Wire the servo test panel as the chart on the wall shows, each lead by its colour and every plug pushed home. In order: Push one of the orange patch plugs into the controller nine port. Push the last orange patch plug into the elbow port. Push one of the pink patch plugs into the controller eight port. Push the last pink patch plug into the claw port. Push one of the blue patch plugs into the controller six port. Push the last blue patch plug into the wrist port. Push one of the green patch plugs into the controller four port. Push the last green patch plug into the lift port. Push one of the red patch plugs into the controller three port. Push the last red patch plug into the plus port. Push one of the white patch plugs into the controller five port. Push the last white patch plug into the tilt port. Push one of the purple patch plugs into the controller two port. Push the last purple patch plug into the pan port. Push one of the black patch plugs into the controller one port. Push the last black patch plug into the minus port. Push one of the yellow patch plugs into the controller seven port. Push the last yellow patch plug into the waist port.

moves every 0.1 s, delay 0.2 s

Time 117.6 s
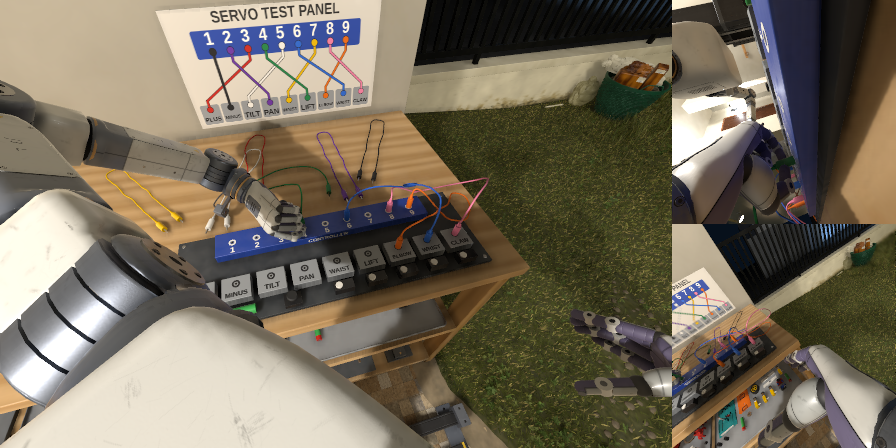C551 R587606281423553535549515586096t515488623i521606624m504606625r487607622l472604602e616585160 L482621350588543521476502597001t517465606i518443608m506455563r490457556l478458551e394544322 E540550

Lt500505501i499495500
L500501500t500507500i499493499m500501505r500502504l500501504
Lt500503500m500501506r500501504l500501503
Li500497500m500500506r500502507l501502506
L499499500m500500506r500501504l500501503
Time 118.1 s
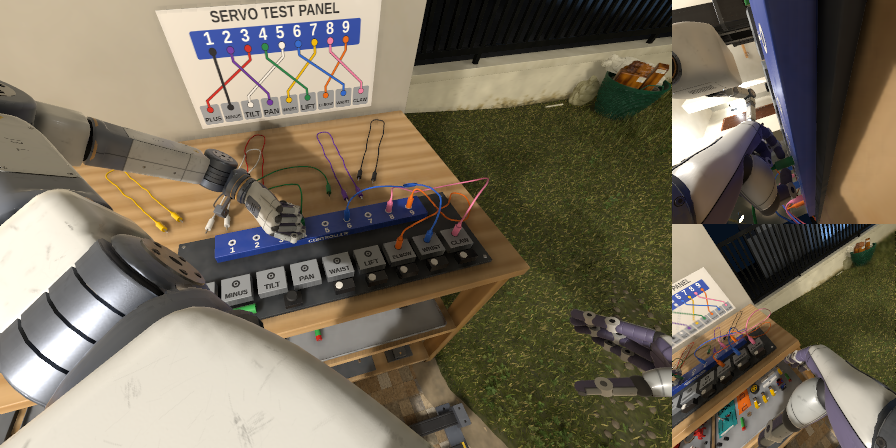C551 R587606281423553535549515586096t515488623i521606624m504606625r487607622l472604602e616585160 L482621350588543521476502597012t517472606i518435607m506456567r490458559l478459554e394544322 E540550

L495497499i500501501m500501505r500500503l500500503
L492494498i500501500r500500502l500500502
L494488498m500500502r500500502l501501502
L498480499r500500502l501500501
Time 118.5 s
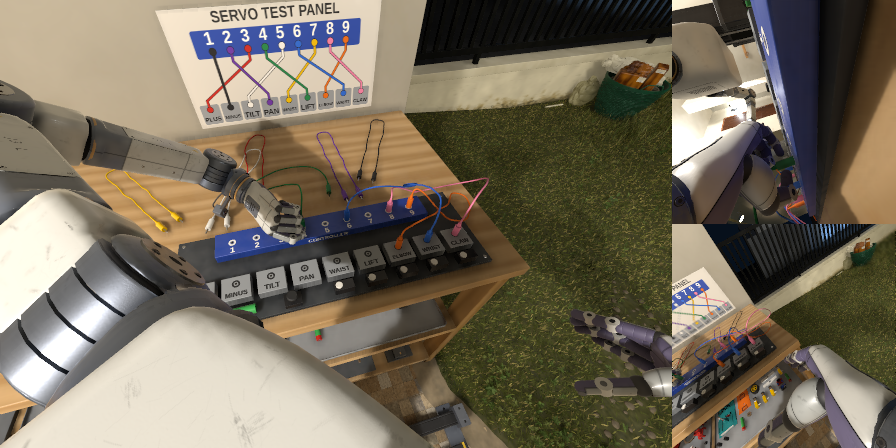C551 R587606281423553535549515586096t515488623i521606624m504606625r487607622l472604602e616585160 L480620349588543521476502597011t517471606i518435608m506457573r490459563l478460558e394542321 E540550

L500469500r500500502l501500501
L500462501l500500501
L500459500r500501501
L500460500
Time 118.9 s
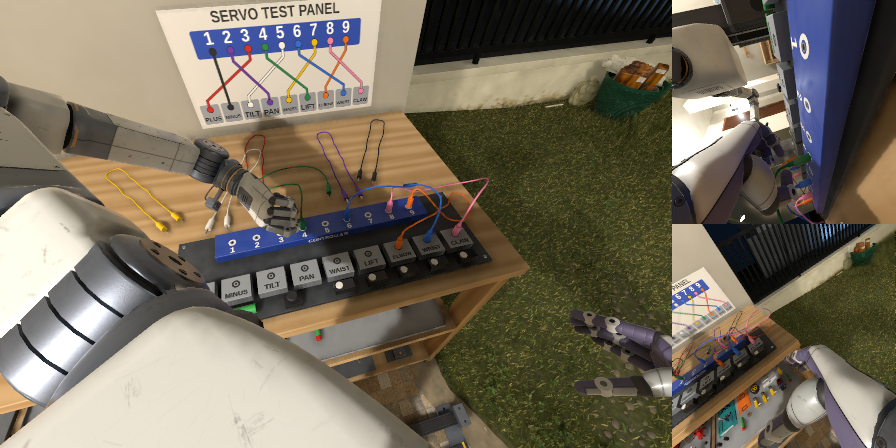C551 R587606281423553535549515586096t515488623i521606624m504606625r487607622l472604602e616585160 L479608349588544521476502597010t517471606i518435608m506456574r490459566l479461559e393533317 E540550

L500466500
L501475500
L500487500
hold
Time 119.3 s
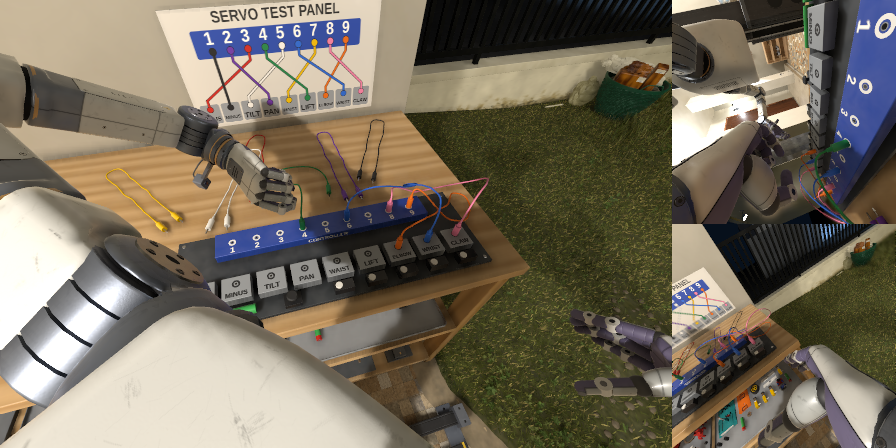C551 R587606281423553535549515586096t515488623i521606624m504606625r487607622l472604602e616585160 L479595349588544521476502597010t517471606i518435608m506456574r490460566l478461560e392524312 E540550

hold
hold
hold
hold
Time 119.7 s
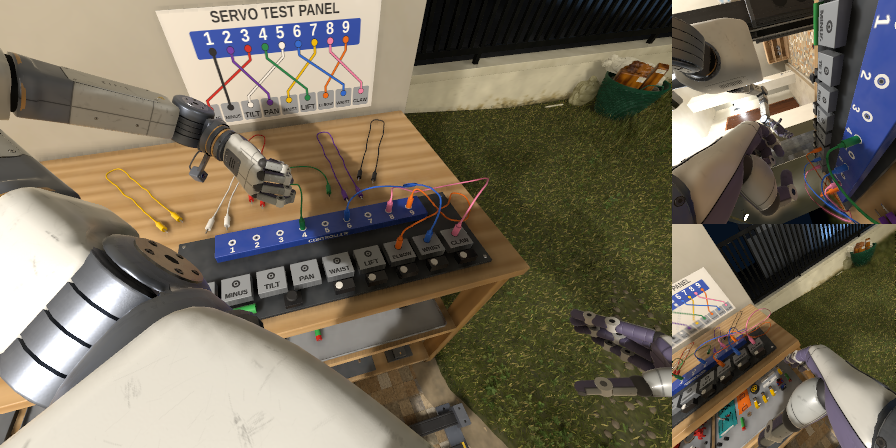C551 R587606281423553535549515586096t515488623i521606624m504606625r487607622l472604602e616585160 L479593349588543521476502597010t517471606i518435608m506456574r490460566l478461560e392524312 E540550

L500501501
L499501502498500501500
L498502504497499503500
L498504507496498505500e498507502
L497506509494498506500e496513502
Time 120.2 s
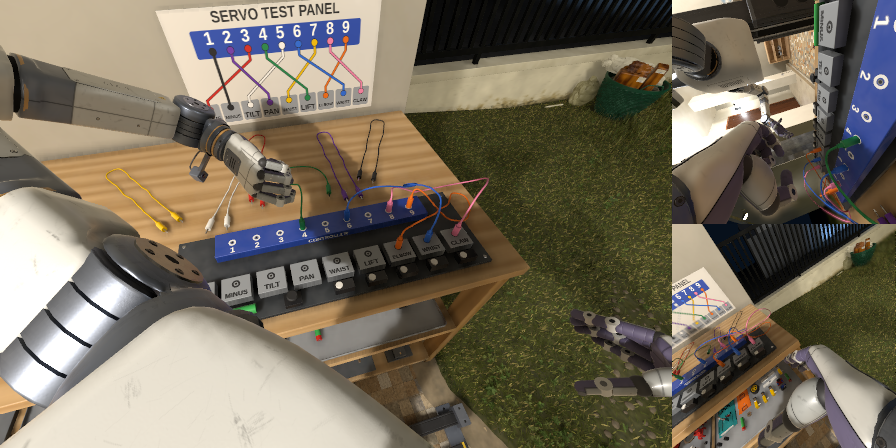C551 R587606281423553535549515586096t515488623i521606624m504606625r487607622l472604602e616585160 L479594350586546520475504597010t517471606i518435608m506456574r490460566l478461560e393524312 E540550

L496506511492497507500e497515504
L495507513491496509500e497515504
L495508515491494510500e498517505
L495509517489493512500e499521507
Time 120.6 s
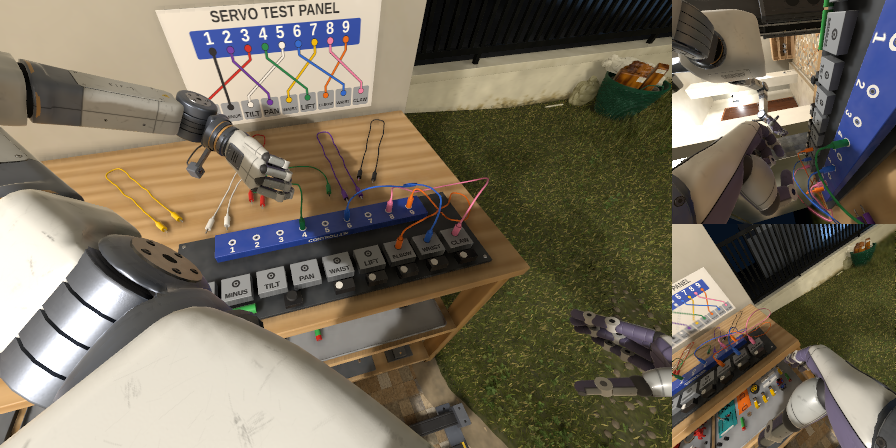C551 R587606281423553535549515586096t515488623i521606624m504606625r487607622l472604602e616586160 L477597355580558518469512594010t517471606i518435608m506456574r490460566l478461560e391530314 E540550

L495509520488492513500e500522508
L495509522488490514500e502522510
L495510523487488515500e503522510
L496509525486487516500e505524512
